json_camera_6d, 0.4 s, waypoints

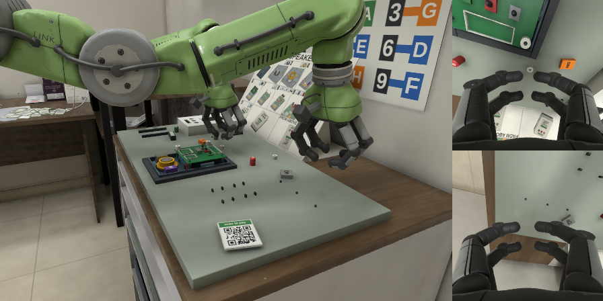R 189 18 560, 14 86 48, -67 -28 69, 21, tips 18 -18 131, 18 18 131, -18 18 131, -18 -18 130. L -1 -40 833, 14 87 48, -67 -27 69, 14, tips 18 16 131, 18 -15 130, -18 -14 130, -18 14 130. Base. Camera 1184, 1 -93 -36
{"right": {"position": [0.189, 0.018, 0.560], "rotation": [-0.732, 0.417, -0.539, -0.668, -0.282, 0.689], "gripper": 0.021, "thumb": [0.018, -0.018, 0.131], "index": [0.018, 0.018, 0.131], "middle": [-0.018, 0.018, 0.131], "ring": [-0.018, -0.018, 0.130]}, "left": {"position": [-0.001, -0.040, 0.833], "rotation": [-0.734, 0.412, -0.540, -0.665, -0.274, 0.694], "gripper": 0.014, "thumb": [0.018, 0.016, 0.131], "index": [0.018, -0.015, 0.130], "middle": [-0.018, -0.014, 0.130], "ring": [-0.018, 0.014, 0.130]}, "base": [0.000, 0.000, 0.000]}

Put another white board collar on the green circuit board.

{"right": {"position": [0.190, 0.018, 0.560], "rotation": [-0.732, 0.417, -0.539, -0.668, -0.282, 0.689], "gripper": 0.021, "thumb": [0.018, -0.018, 0.131], "index": [0.018, 0.019, 0.131], "middle": [-0.018, 0.018, 0.131], "ring": [-0.018, -0.018, 0.130]}, "left": {"position": [0.006, -0.033, 0.844], "rotation": [-0.732, 0.417, -0.538, -0.665, -0.271, 0.695], "gripper": 0.020, "thumb": [0.018, 0.018, 0.130], "index": [0.018, -0.018, 0.131], "middle": [-0.018, -0.017, 0.130], "ring": [-0.018, 0.018, 0.130]}, "base": [0.000, 0.000, 0.000]}
